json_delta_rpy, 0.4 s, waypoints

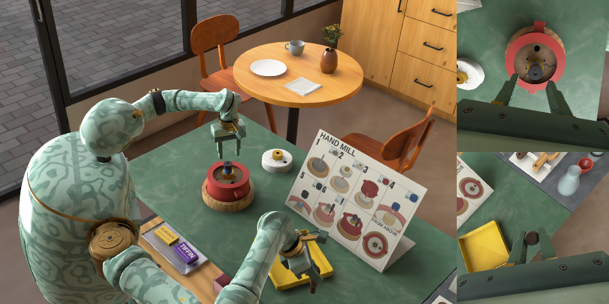R 579 -339 990, 54 -12 -83, -20 -98 1, 21. L 527 268 949, 2 0 -100, -100 0 -2, 50. Base. Camera 115 -1107 2034, 23 77 -60, 96 -29 0

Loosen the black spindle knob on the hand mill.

{"right": {"position": {"x": 0.0, "y": 0.1, "z": -0.1}, "grip": 0.00}, "left": {"position": {"x": -4.6, "y": -3.9, "z": -45.2}, "rotation": {"roll": 0.0, "pitch": 0.1, "yaw": 0.0}}, "base": {"forward": 0.2, "left": -0.1, "turn_left": 0.0}}
